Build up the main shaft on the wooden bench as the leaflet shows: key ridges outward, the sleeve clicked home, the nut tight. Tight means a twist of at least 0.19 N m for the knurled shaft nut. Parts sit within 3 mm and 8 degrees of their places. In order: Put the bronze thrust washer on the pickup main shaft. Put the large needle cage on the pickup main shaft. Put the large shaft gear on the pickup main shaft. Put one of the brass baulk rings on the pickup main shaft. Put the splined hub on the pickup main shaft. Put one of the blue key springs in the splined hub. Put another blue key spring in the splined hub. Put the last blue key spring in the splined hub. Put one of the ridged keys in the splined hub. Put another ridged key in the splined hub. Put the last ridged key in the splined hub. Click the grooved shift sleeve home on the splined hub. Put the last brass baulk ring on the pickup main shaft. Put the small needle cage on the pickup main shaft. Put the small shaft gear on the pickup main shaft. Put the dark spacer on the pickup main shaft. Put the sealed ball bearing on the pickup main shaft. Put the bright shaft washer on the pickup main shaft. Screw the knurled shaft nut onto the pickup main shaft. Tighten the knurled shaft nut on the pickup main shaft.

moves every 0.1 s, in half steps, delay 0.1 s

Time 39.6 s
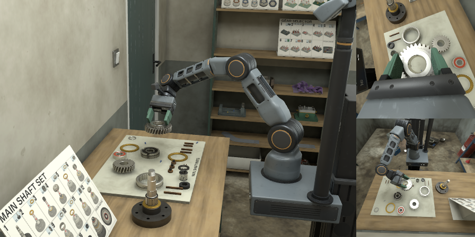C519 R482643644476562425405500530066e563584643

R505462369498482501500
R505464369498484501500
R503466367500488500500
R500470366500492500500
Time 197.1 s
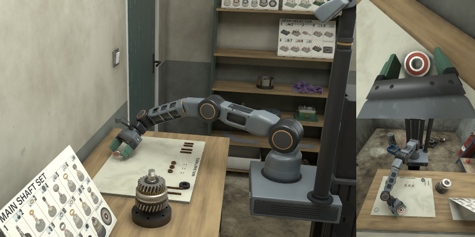C519 R438688665441562448434501575078e538631653

hold
R500502500
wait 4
R501500502500500500460
R501500502500500500460
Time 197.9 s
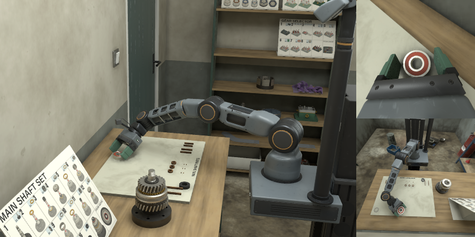C519 R438690665441562448434501575078e538632653

R500500500500500500460
hold
hold
R500500500500500500460
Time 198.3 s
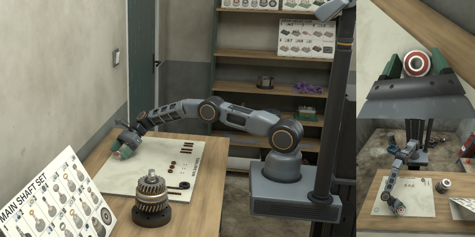C519 R438690665441562448434501575065e538632653

R500500500500500500460
R500500500500500500490
R500490500500500500490
R500476500500500500490
R503450492
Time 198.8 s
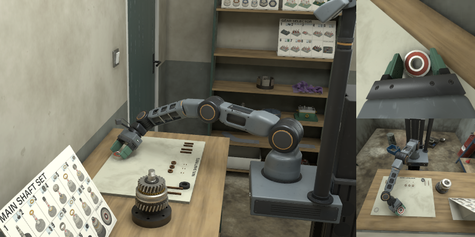C519 R438689665441562448434501575061e538632653

R511422478500498500500
R519402456502494499500
R528400430502490499500
R534408409500486500500
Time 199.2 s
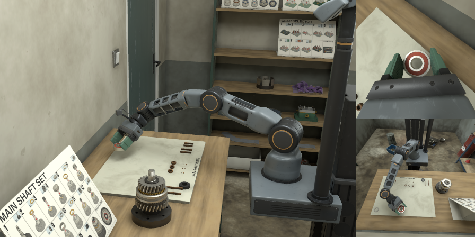C519 R440675661442562447433500574061e540618651

R540420396500480500500
R544428390500476500500
R547436386500474500500
R547442382498472501500
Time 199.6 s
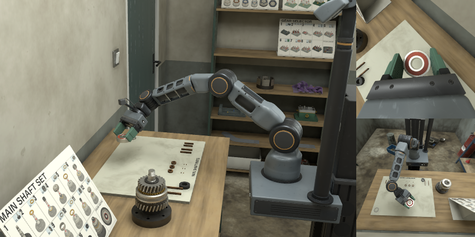C519 R447658640449562441424500565061e547599641

R549450381499470498500
R548454379499468498500
R550458378500468500500
R551462376500470500500
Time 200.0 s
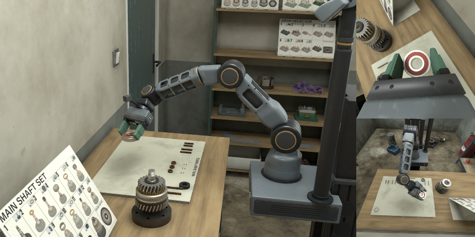C519 R457648616462562431413500549061e553588631

R551466376500472500500
R550470374499472498500
R550474374497474499500
R552480373498478501500
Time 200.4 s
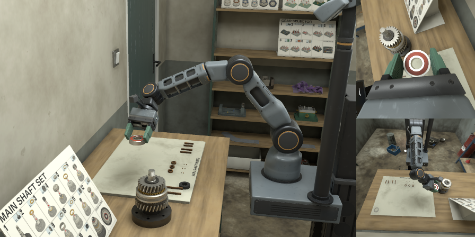C519 R467641590477562425405500530061e558582621

R552486373500482500500
R549498381500488500500
R543514392500492500500
R532524420
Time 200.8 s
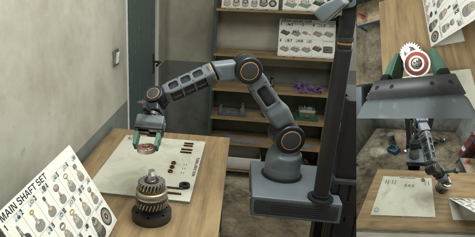C519 R478638564486562423402500517061e563579612

R517526456
R507522484
R501512497
R500506500
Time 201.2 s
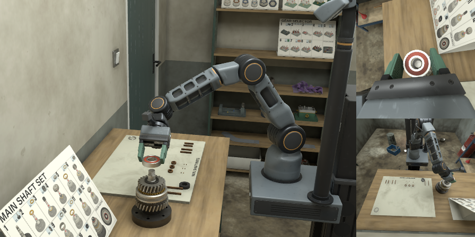C519 R482643553488562422401500516061e564579608

hold
hold
hold
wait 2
R500512500
